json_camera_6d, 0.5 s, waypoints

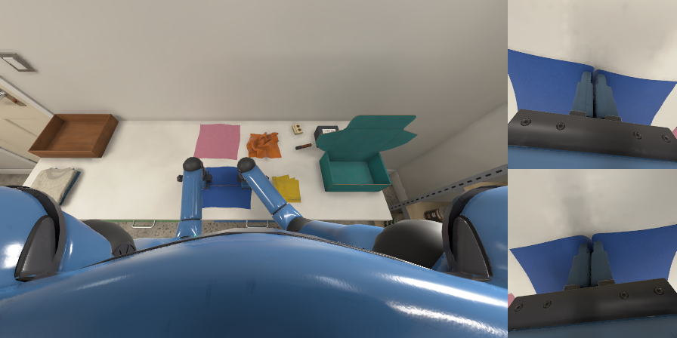R -33 89 890, -1 45 89, -1 89 -45, 7. L -248 89 891, 0 45 89, 1 -89 45, 7. Base. Head 0 63. Camera 847, 0 -46 -89
{"right": {"position": [-0.033, 0.089, 0.890], "rotation": [1.000, 0.013, 0.003, -0.010, 0.892, -0.452], "gripper": 0.007}, "left": {"position": [-0.248, 0.089, 0.891], "rotation": [-1.000, -0.009, 0.004, 0.010, -0.892, 0.453], "gripper": 0.007}, "base": [0.000, 0.000, 0.000], "head": [0.000, 1.098]}

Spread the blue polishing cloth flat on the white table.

{"right": {"position": [-0.032, 0.091, 0.893], "rotation": [1.000, 0.010, -0.002, -0.010, 0.890, -0.456], "gripper": 0.007}, "left": {"position": [-0.248, 0.090, 0.894], "rotation": [-1.000, -0.010, 0.002, 0.010, -0.892, 0.451], "gripper": 0.007}, "base": [0.000, 0.000, 0.000], "head": [0.000, 1.098]}
